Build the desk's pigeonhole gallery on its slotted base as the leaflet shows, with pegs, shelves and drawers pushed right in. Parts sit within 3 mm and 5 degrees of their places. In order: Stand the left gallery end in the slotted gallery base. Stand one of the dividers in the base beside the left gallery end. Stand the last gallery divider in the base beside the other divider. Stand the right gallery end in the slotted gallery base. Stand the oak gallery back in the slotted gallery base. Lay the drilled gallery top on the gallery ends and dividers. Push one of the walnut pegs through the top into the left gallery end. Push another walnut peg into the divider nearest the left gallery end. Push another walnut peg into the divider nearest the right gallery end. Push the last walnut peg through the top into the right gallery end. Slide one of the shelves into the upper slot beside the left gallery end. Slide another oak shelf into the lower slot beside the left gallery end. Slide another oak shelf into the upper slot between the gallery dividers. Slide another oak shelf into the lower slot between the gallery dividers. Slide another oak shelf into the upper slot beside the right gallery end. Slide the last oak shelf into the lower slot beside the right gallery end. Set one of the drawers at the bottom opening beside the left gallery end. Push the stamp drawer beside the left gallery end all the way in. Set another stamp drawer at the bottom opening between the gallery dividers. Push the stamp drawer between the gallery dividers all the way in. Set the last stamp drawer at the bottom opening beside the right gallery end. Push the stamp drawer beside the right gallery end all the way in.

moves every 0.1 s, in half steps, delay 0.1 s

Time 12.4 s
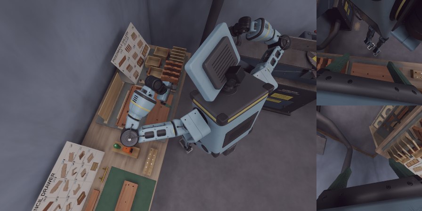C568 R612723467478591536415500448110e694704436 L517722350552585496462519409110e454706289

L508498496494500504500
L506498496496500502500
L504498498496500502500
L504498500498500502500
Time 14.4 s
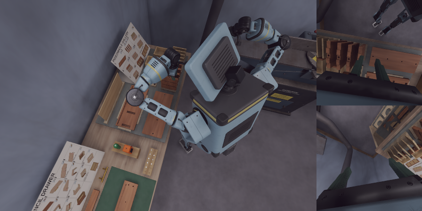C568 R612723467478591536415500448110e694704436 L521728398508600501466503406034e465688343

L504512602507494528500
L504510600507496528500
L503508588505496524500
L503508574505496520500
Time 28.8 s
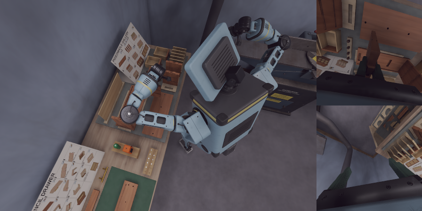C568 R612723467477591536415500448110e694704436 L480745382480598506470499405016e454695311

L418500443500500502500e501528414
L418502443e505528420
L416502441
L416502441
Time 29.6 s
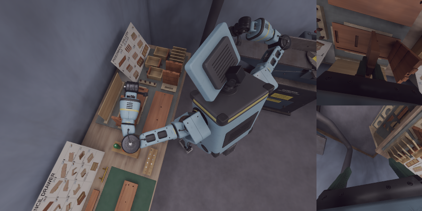C568 R612723467478591536415500448110e694704436 L443746357480598506470499405016e457708278

L473526481
L490522492
L498514498
L500506500
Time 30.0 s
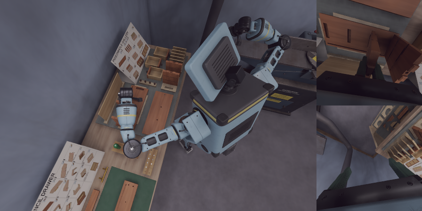C568 R612723467478591536415500448110e694704436 L436752352480598506470499405016e458710273

L500502500
hold
hold
hold
L506504500
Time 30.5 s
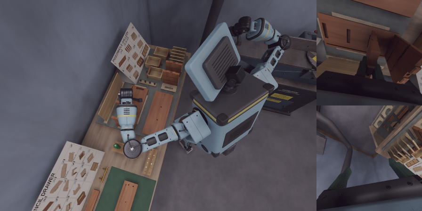C568 R612723467478591536415500448110e694704436 L436753352480598506470499405016e458710273

L510510502
L508516502
L504516500
L500516498
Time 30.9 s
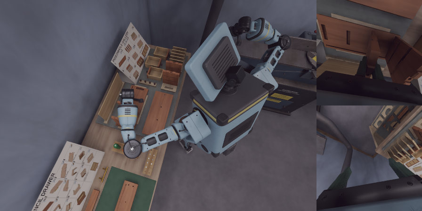C568 R612723467478591536415500448110e694704436 L438756352480598506470499405016e458711273

L500516500
L500508500
hold
hold
L500504500500500498518
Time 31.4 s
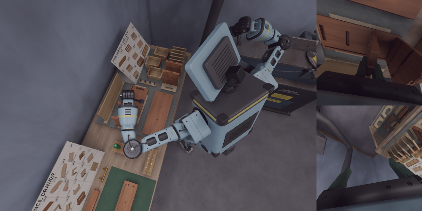C568 R612723467478591536415500448110e694704436 L438758352480598506470499405016e459711272

hold
L500504500500500500500
L500500500
L500494500
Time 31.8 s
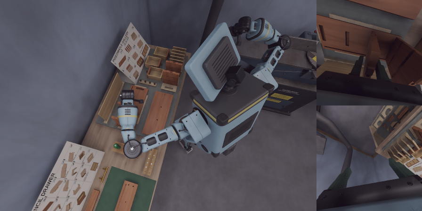C568 R612723467478591536415500448110e694704436 L438758352480598506470499405034e458711272

L500482500
L500462500
L502438500
L512430512
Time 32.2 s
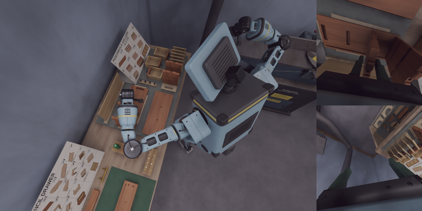C568 R612723467478591536415500448110e694704436 L438754352480598506470500405034e458711273

L531436533
Re500500502 L550456550e484466551
L567482566e482466561
L573498573e485468571
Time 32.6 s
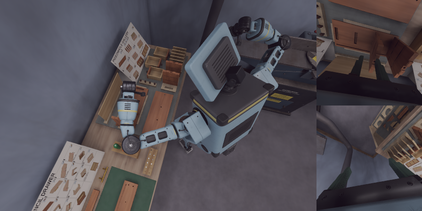C568 R612723467478591536415500448110e694704436 L444741358480598506470499405034e456706280

L575502573e487470579
L575498575e491468582
L577502575e495470586
L577502573e501472590
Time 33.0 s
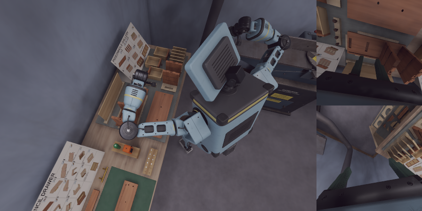C568 R612723467478591536415500448110e694704436 L460740374480598505470499405034e453699297

Re502494498 L575502573e507474592
L575500573500502498500e513476592
L575500573e522478595
L577502573e528482597
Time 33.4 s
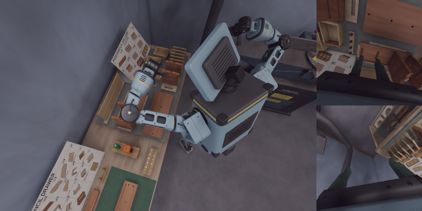C568 R612722467478591536415500448110e694703436 L477741390480598505470499405034e455692318

L577500575e534482593
L575502573
L575498573
L575502573
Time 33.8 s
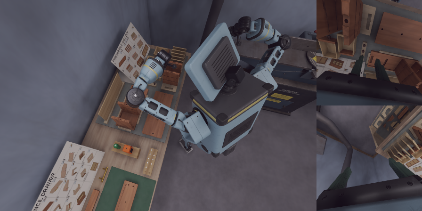C568 R612723467478591536415500448110e694703436 L494741407480598505469499405034e463689339

L575500573
L575500571502500498500e561496578
L575500571e567496574
L571502567e571498569
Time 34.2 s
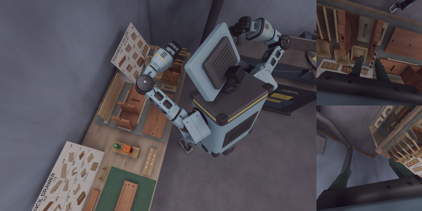C568 R612723467478591536415500448110e694703436 L510741423480598505470499405034e475688358

L560502560500500500500e564500556
L546502544
L529500529
L517498517
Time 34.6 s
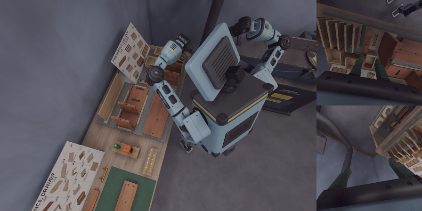C568 R612723467478591536415500448110e694704436 L524741436480598505470498405034e489688371

L508500510
L504500504
hold
hold
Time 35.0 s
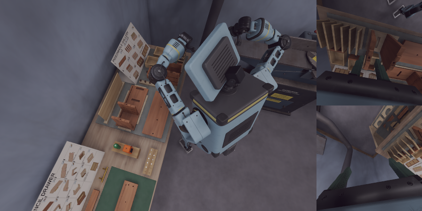C568 R612723467478591536415500448110e694704436 L526741438480598505470499405034e492688373

hold
L498508500
L496520502
L492538502502500502500
L492552500
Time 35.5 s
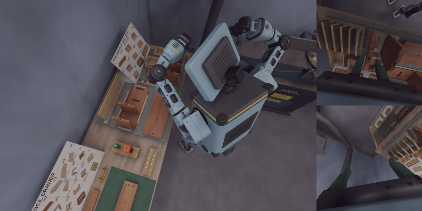C568 R612723467478591536415500448110e694704436 L526743438480598505470499405034e492690373

L494558500
L498556500
L500542500e500514504
L500526500
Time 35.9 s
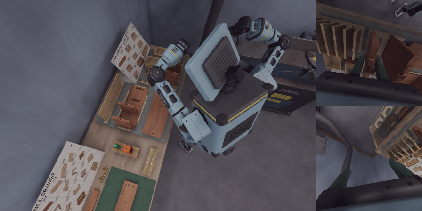C568 R612723467478591536415500448110e694703436 L525756438479598506470499405034e490696374

L500512500
hold
hold
L500498500500500500466
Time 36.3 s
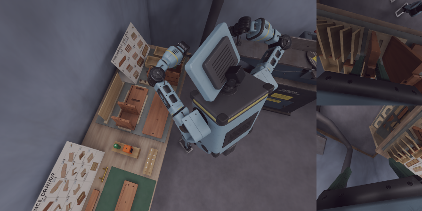C568 R612723467478591536415500448110e695703436 L525759438479598506470500405034e490697374

hold
hold
hold
L500498500
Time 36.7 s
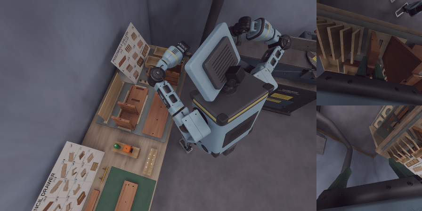C568 R612723467478591536415500448110e695703436 L525759438479598506470500405016e490697374

L500488500
L500472500
L496446502
L486428505
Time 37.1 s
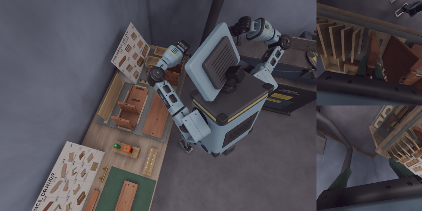C568 R612723467478591536415500448110e695703436 L525756439479598506470500405016e490695374

L454438514
L423464523
L403484530e484500489
L397496530e486504493
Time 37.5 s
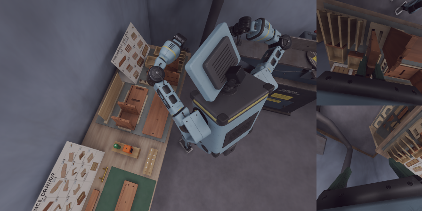C568 R612723467478591536415500448110e695703436 L513743442480598506470499405016e488691371

L397500522e482508489
L396502504e471508481
L407500470
L421502435
